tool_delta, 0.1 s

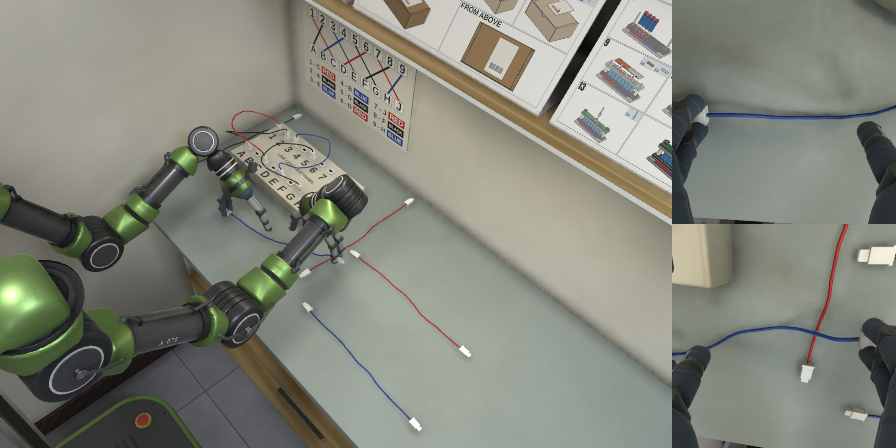R -55 1159 941, -8 100 6, 79 9 -60, 122, tips 0 -70 145, 12 69 147, -12 69 147. L -234 1183 1040, 12 99 -8, 83 -14 -55, 123, tips 0 70 146, 12 -70 146, -12 -70 146. Base. Camera 1218, 0 76 65, 100 0 0

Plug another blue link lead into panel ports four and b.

R500499505501500500501i500502500m500500501 L500500500500500500501t500500500i500500500m500500500 B500500500
